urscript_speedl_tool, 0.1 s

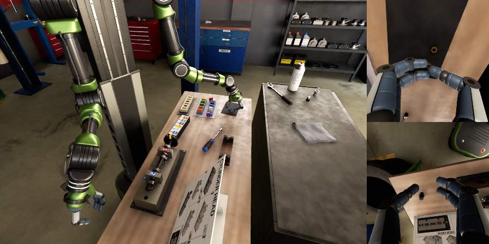R -337 656 322, 0 100 0, 38 0 93, 35, tips 0 -27 146, 12 25 147, -12 25 147. L 338 784 1110, 0 100 0, 96 0 -27, 0, tips 0 9 128, 12 -9 131, -12 -3 128. Base. Camera 1599, -2 62 79, 100 2 0

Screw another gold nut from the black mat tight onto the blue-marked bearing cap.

speedl(in_tool([0.000, 0.000, 0.000, 0.00, 0.00, 0.00]), a=5) # right
rq_move(185) # right
set_thumb([0.000, 0.000, 0.000]) # right
set_index([0.000, 0.000, 0.000]) # right
set_middle([0.000, 0.000, 0.000]) # right
speedl(in_tool([-0.134, -0.018, -0.040, 0.01, 0.00, 0.26]), a=5) # left
rq_move(255) # left
set_thumb([0.000, 0.000, 0.000]) # left
set_index([0.000, 0.000, 0.000]) # left
set_middle([0.000, 0.000, 0.000]) # left
set_base([0.000, 0.000, 0.00])
